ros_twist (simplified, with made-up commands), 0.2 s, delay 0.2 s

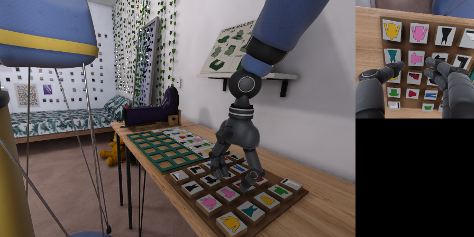R 385 -527 815, 0 0 -100, 15 99 0, 51, tips 0 -38 176, 15 36 178, -15 36 178. Camera -17 -719 1083, 66 71 -23, 74 -68 4

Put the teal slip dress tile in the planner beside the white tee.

twist: {linear: {x: -0.029, y: -0.108, z: -0.037}, angular: {x: 0.00, y: 0.00, z: 0.00}}
gripper: {position: 0.052}
thumb: {thumb_x: 0.000, thumb_y: 0.000, thumb_z: 0.000}
index: {index_x: 0.000, index_y: 0.000, index_z: 0.000}
middle: {middle_x: 0.000, middle_y: 0.000, middle_z: 0.000}
